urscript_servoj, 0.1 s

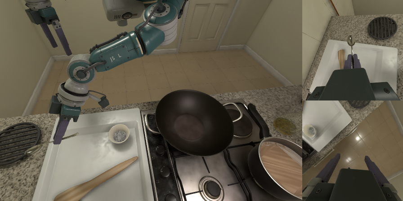R joints 87 29 -85 98 88 -94 69, 345 -94 284, 0 0 -100, 0 -100 0, 80. L joints 70 24 -88 55 61 -40 12, 563 149 182, 59 -14 -79, -45 -88 -18, 6. Torso joints 785. Camera 562 460 575, -54 -34 -77, -57 82 4
servoj([1.5230, 0.4978, -1.4823, 1.7097, 1.5374, -1.6417, 1.2081]) # right
rq_move(0) # right
servoj([1.2241, 0.4157, -1.5408, 0.9533, 1.0644, -0.6958, 0.2080]) # left
rq_move(236) # left
set_torso([0.785])

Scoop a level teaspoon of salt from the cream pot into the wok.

servoj([1.5207, 0.4985, -1.4955, 1.7093, 1.5339, -1.6278, 1.2074]) # right
servoj([1.2192, 0.4108, -1.5452, 0.9418, 1.0673, -0.6846, 0.2037]) # left
rq_move(255) # left
set_torso([0.795])
